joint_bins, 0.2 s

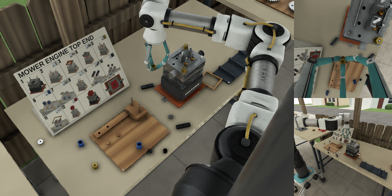R joints 87 79 -87 101 89 -90 -136, 502 -535 209, 0 1 -100, -93 37 0, 13, tips 0 -14 198, 11 7 199, -11 6 199. Torso joints 401. Base. Camera 8 103 1024, 40 -48 -79, -77 -64 0

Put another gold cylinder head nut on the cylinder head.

129 131 133 109 128 123 91 0 128 128 128 128 128 128 128 128 128 128 128 128 128
